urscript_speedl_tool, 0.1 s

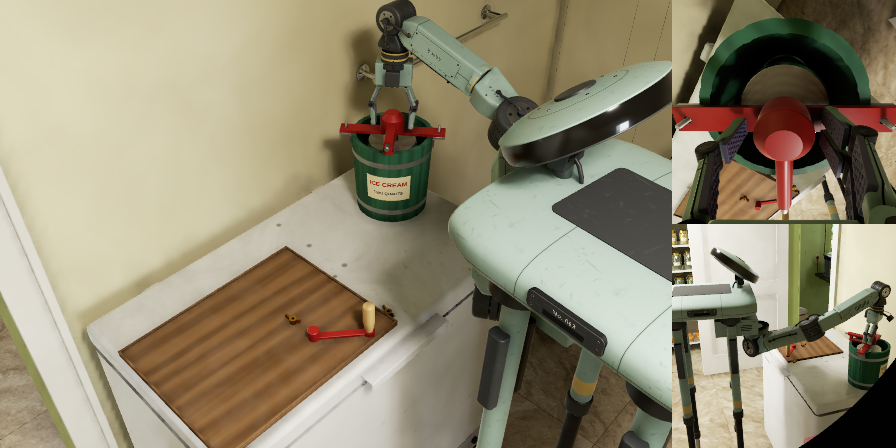R 102 822 1435, -3 100 -8, 99 1 -17, 78. Base. Camera 1067, -3 62 78, 100 4 0

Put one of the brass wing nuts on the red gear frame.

speedl(in_tool([-0.052, 0.011, -0.102, 0.03, 0.05, -0.26]), a=5)
rq_move(175)
set_base([0.000, 0.000, 0.00])
